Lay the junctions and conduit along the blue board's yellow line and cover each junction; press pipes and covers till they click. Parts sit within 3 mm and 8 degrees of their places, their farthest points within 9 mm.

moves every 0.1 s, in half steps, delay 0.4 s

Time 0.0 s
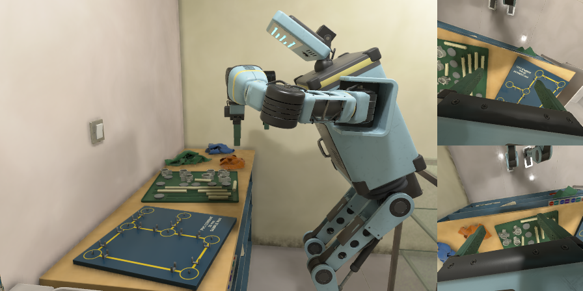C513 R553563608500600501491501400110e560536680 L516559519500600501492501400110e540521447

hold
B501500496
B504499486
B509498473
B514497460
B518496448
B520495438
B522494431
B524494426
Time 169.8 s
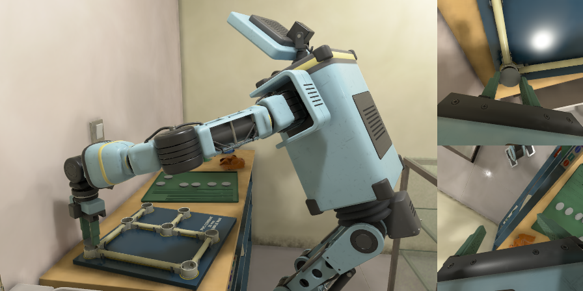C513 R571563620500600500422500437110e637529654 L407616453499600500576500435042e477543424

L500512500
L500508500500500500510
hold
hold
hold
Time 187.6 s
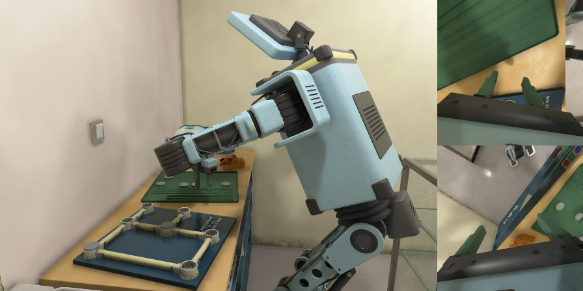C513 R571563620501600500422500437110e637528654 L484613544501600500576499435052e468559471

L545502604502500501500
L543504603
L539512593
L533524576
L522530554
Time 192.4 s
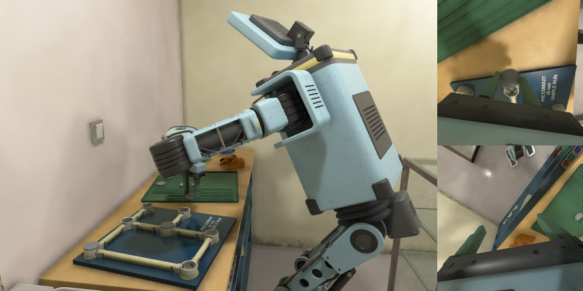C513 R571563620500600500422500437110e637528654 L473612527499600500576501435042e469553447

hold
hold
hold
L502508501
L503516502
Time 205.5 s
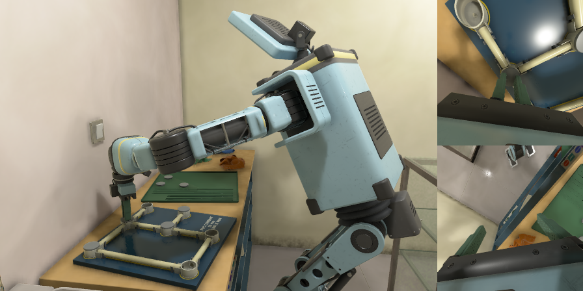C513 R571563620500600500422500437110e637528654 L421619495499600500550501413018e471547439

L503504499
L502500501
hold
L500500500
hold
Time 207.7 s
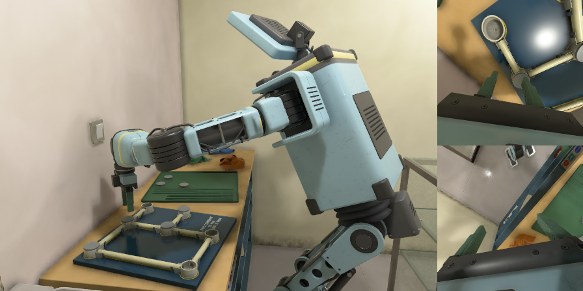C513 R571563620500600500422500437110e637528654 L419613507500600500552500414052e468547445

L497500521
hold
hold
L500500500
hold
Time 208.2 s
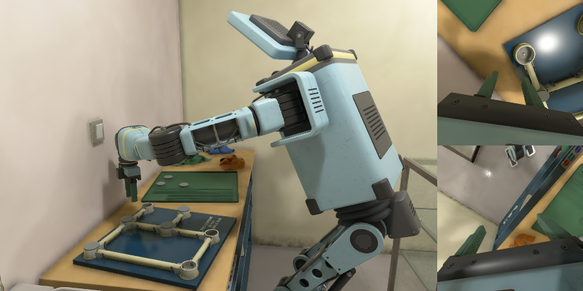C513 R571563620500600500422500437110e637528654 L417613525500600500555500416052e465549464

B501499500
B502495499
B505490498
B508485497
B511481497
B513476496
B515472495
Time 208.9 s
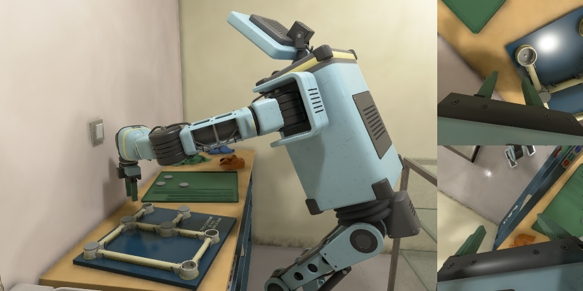C513 R571563621500600500422501437110e638528655 L417613526500600500555500416052e465549466

B516469494
B518467494
B519465494
B520463493
B520463493
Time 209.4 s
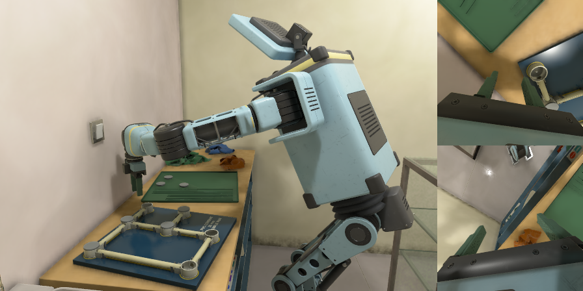C513 R574563634500600500421501438110e641528667 L419613541500600500554500416052e466549480

B520463493
B519464494
B518465494
B517467494
B516470494
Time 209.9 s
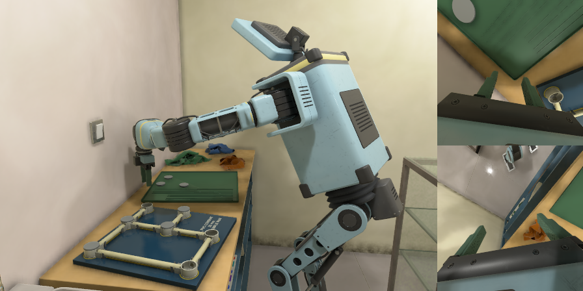C513 R580563656500600500420500440110e648528687 L423613567500600500551500414052e468549505

B514474495
B512479496
L499500497 B509483497
B507487498
B504492499
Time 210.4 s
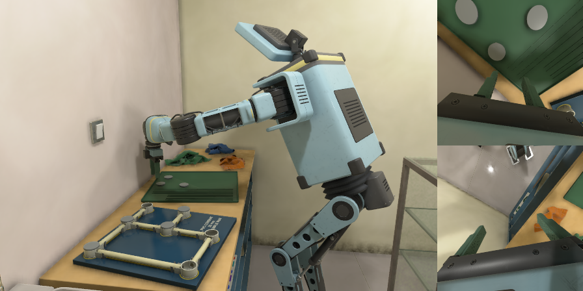C513 R586563677500600500419500442110e655528706 L427613592500600500549500413052e470549528

hold
hold
hold
hold
hold
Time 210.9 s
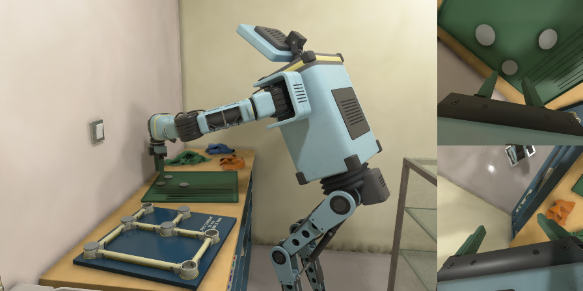C513 R589563687500600500418500443110e658528715 L429613603500600500549500413052e472549539

L501518503
L502536505
L502544504
L501542503
L500538500
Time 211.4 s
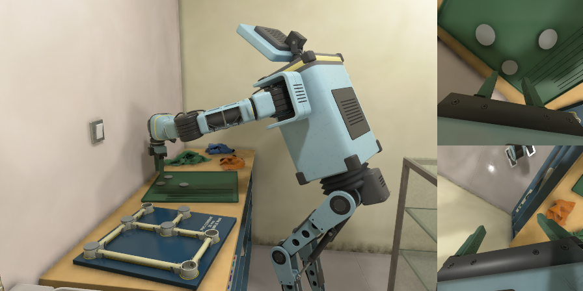C513 R589563686500600500418500443110e658528715 L429613603500600500549500413052e472549539

L500532500
L500524500
L500516500
L500508500
L500502500
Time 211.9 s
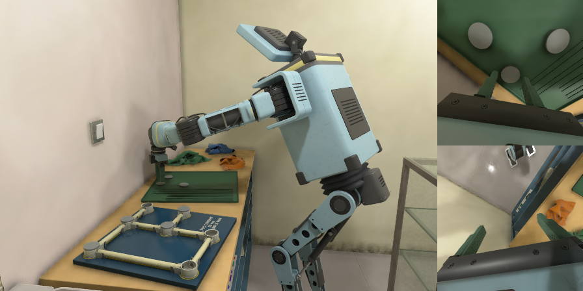C513 R589563686500600500418500443110e658528715 L429622603500600500549500413052e473554542

hold
L500498500500500500479
hold
hold
hold
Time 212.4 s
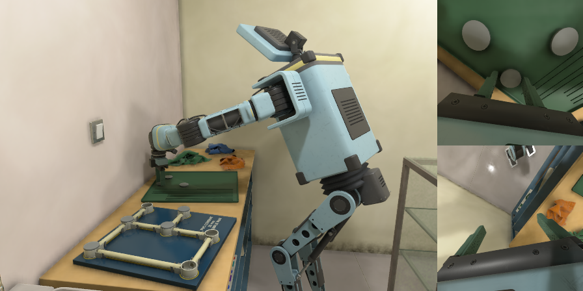C513 R589563686500600500418500443110e658528715 L429627604500600500549500413052e474555543

hold
hold
L500488500
L501476498
L498466495
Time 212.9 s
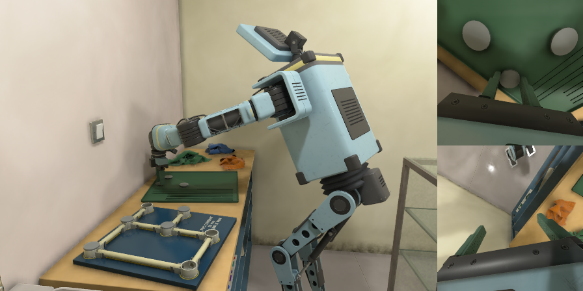C513 R589563686500600500418500443110e658528715 L429627604500600500549500413041e474555543

L500482496
hold
hold
L500490500500500500521
L501478498
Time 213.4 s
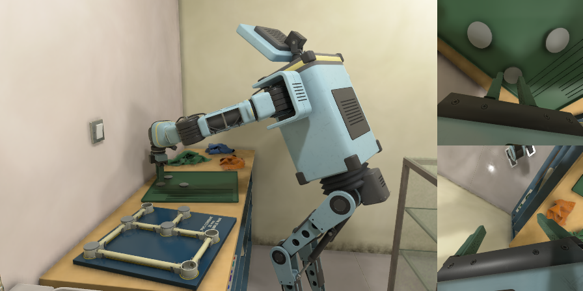C513 R589563686500600500418500443110e658528715 L429622603500600500549500413031e473553541

L500462496
L501460494
L501490494
L500528496
L501538498
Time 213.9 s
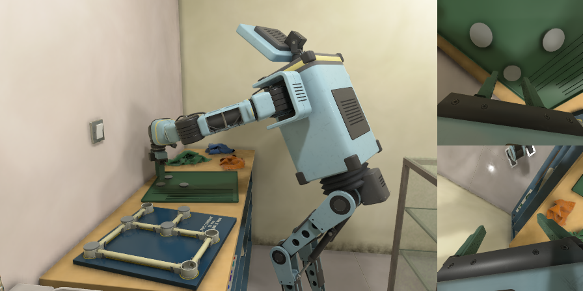C513 R589563686500600500418500443110e658528715 L429619602500600500549500413052e473552540

L500524500
L500510500
hold
hold
hold
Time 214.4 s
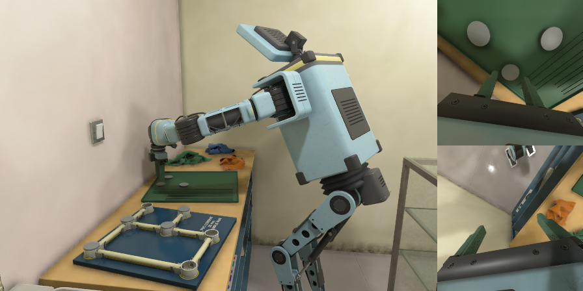C513 R589563686500600500418500443110e658528715 L430620601500600500549500413052e473552538

L500508500500498500500
L501516498
L501524498
L500526500
L500522500
L500516500
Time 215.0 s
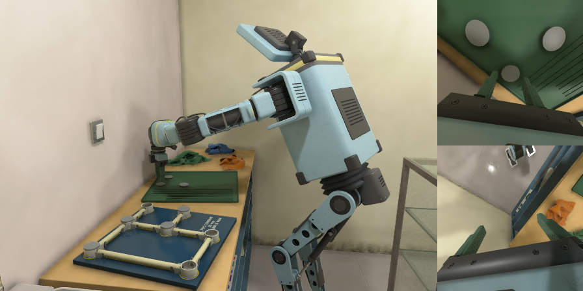C513 R589563686500600500418500443110e658528715 L430622601500600500549500413052e473553539

hold
hold
L498500499500500500479
hold
L500500500
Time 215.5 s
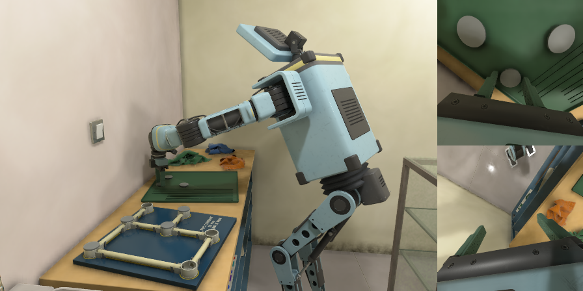C513 R589563686500600500418500443110e658528715 L430627601500600500549500413052e474555540

hold
hold
hold
L500486500
L500470500
L500452491
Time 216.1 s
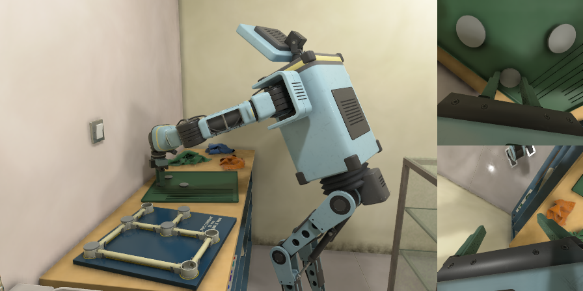C513 R589563686500600500418500443110e658528715 L430627601500600500549500413042e474555540

L499442477
L500446447
L501458420
L502476402
L503490398
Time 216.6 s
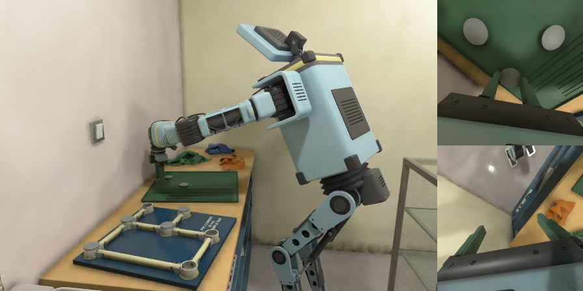C513 R589563686500600500418500443110e658528715 L430622601500600500549500413042e473553538

L503498398
L502500400
L501500397
L502500395
L504500396
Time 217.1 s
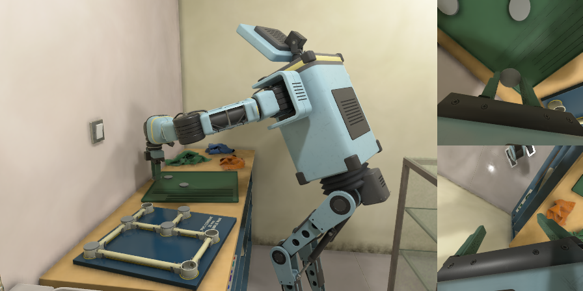C513 R589563686500600500418500443110e658528715 L430612577500600500549500413042e474547517

L502500400
L502502400
L501502402
L503506414
L503510430
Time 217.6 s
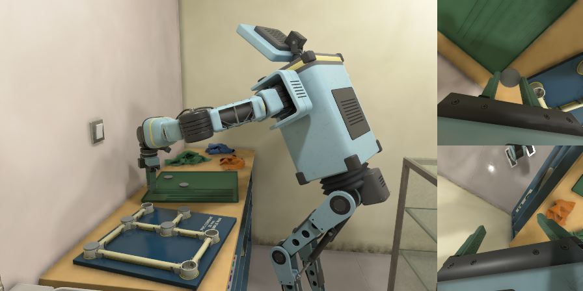C513 R589563686500600500418500443110e658528715 L430612549500600500549500413042e482541496

L501512454
L500512475
hold
L499504497
hold
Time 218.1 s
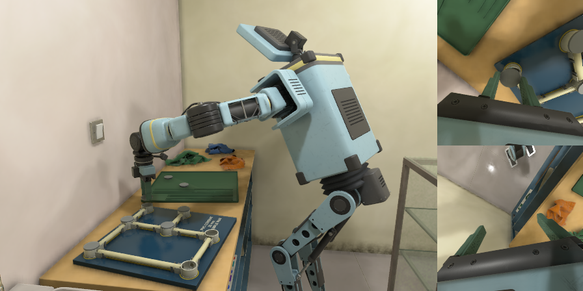C513 R589563686500600500418500443110e658528715 L430614527500600500549500413042e489535484

hold
L500504504
L501508507
L501512507
L500512504
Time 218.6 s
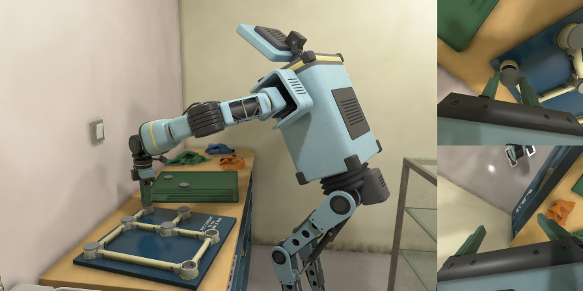C513 R589563686500600500418500443110e658528715 L430616525500600500549500413042e490535483

L500514500
L500516500
L500512500
L499508502500500500510
hold
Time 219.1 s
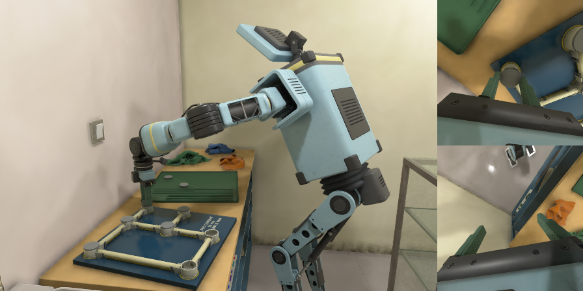C513 R589563686500600500418500443110e658528715 L430618526500600500549500413042e489536484

hold
hold
L501498498
L501490498
L500484500
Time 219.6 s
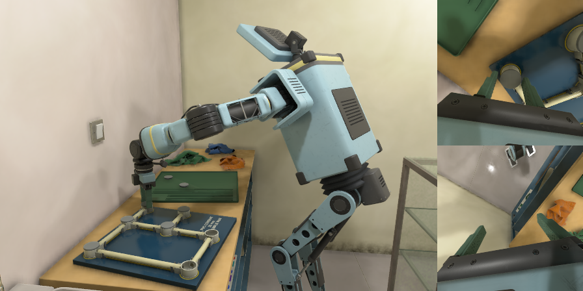C513 R589563686500600500418500443110e658528715 L430621526500600500549500413052e489537485

hold
hold
L500500500500500500466
hold
hold
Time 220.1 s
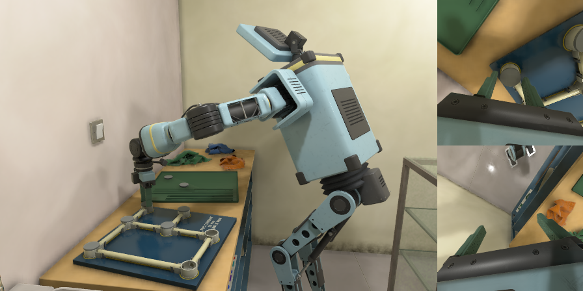C513 R589563686500600500418500443110e658528715 L430619526500600500549500413052e489536484

hold
hold
hold
L500502500
L500512500
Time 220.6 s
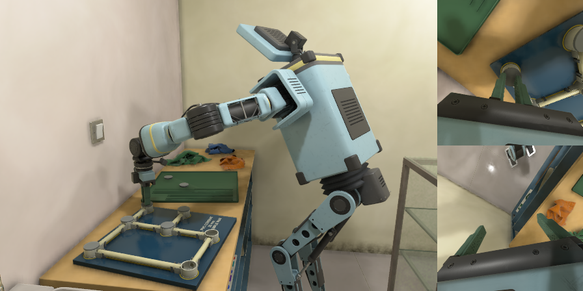C513 R589563686500600500418500443110e658528715 L430618526500600500550500413018e489536484

L500524500
L500534500
L500542500
L501544498
L501540498
L501526498
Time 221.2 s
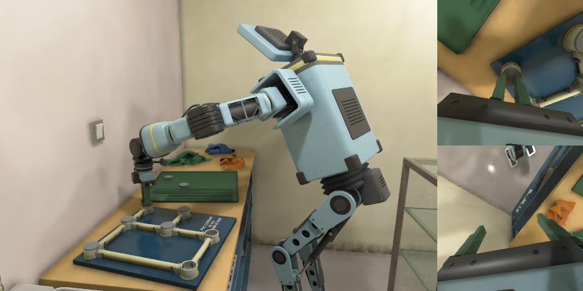C513 R589563686500600500418500443110e658528715 L430619526499600500550501413018e489536484

L501512498
L501508498
L501504498
hold
L500504500
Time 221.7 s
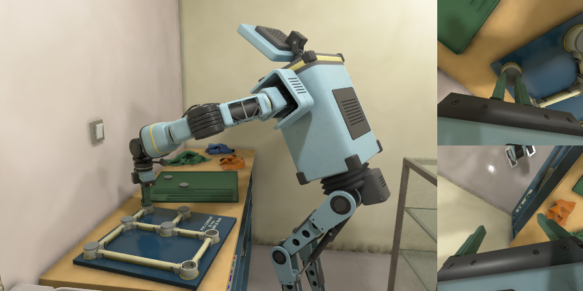C513 R589563686500600500418500443110e658528715 L430619526500600500550500413018e489537485

hold
hold
L501504498500500500534
hold
hold
hold
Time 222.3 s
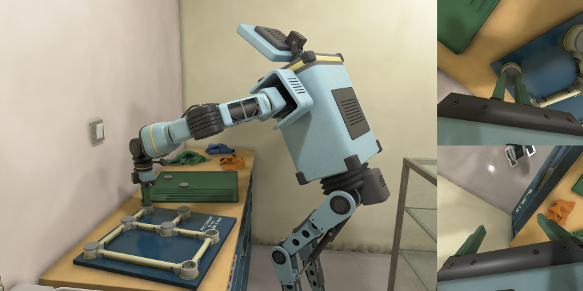C513 R589563686500600500418500443110e658528715 L430619526500600500550500413018e489536484

hold
hold
L500492500
L500480500
L501472519
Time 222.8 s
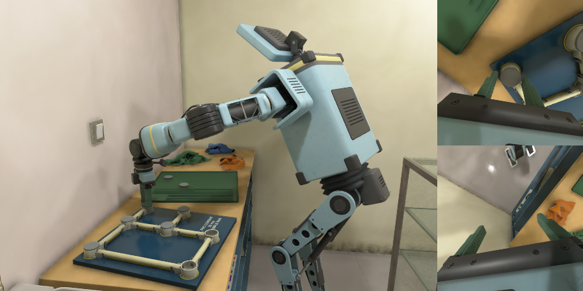C513 R589563686500600500418500443110e658528715 L430619526500600500549500413052e489536484

L501474547
L502480577
L503490600e467520546
L502498609
L501500611
L504502610
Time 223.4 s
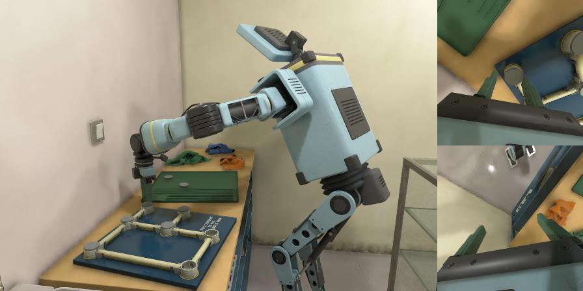C513 R589563686500600500418500443110e658528715 L430614530500600500550500413052e489536485

L503500612
L503502612
L503500612
L504502610
L504500610
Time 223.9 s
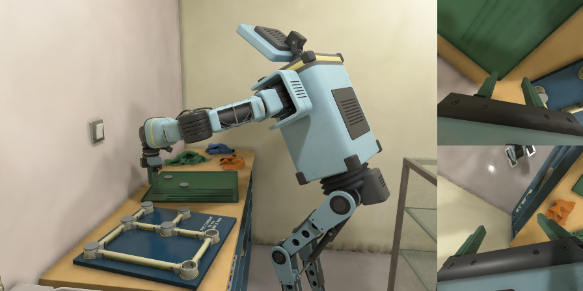C513 R589563686500600500418500443110e658528715 L431613559500600500550500413052e480543500

L503502612
L503500612
L503504612
L504506610
L505514601
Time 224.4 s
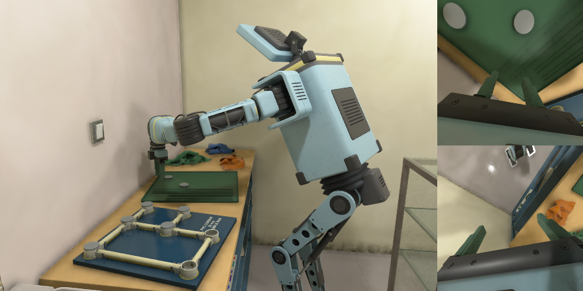C513 R589563686500600500418500443110e658528715 L433613586500600500549500413052e473549523

L503524584
L502532557
L500530528
L500520509
hold
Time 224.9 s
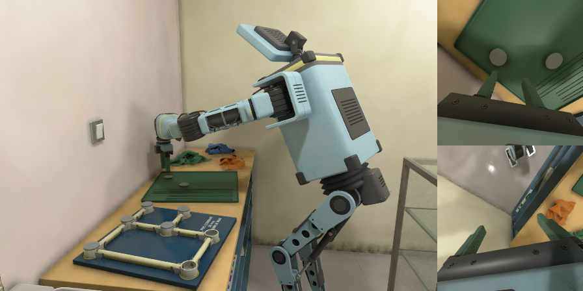C513 R589563686500600500418500443110e658528715 L434614618501600500549500413052e474551553

L500502500
hold
hold
L502508501
L502518504
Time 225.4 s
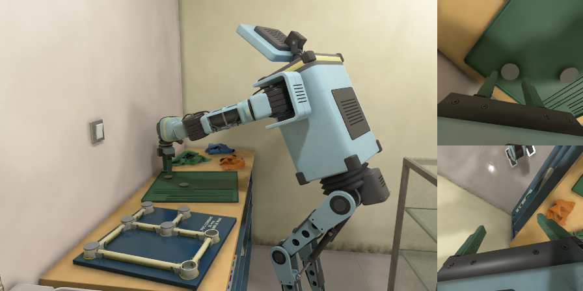C513 R589563686500600500418500443110e658528715 L434620626500600500549500413052e477553563

L502526504
L502528501
L500524500
L500516500
hold
hold
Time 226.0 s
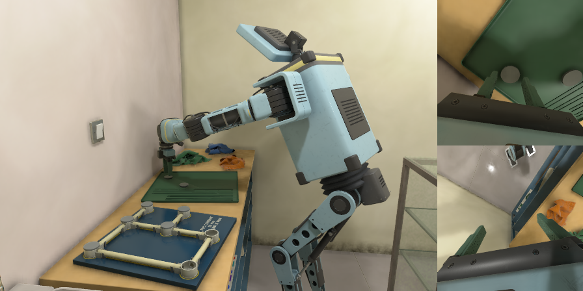C513 R589563686500600500418500443110e658528715 L435624627500600500549500413052e478555564

L500500500500502500479
hold
hold
hold
hold
